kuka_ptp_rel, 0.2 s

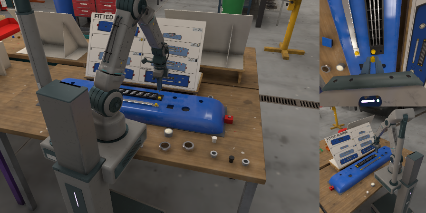R joints 14 24 8 121 -5 35 -102, 477 -54 148, 0 1 -100, 99 16 0, 12. Torso joints 577. Base. Camera -660 -559 890, 75 33 -57, 41 -91 0

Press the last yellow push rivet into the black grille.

PTP_REL {A1 -0.19, A2 0.70, A3 -0.07, A4 -0.48, A5 -0.12, A6 -0.21, A7 0.20}
GRIP(0.0)
SET_base({forward 0.0, left 0.0, turn_left 0.05})
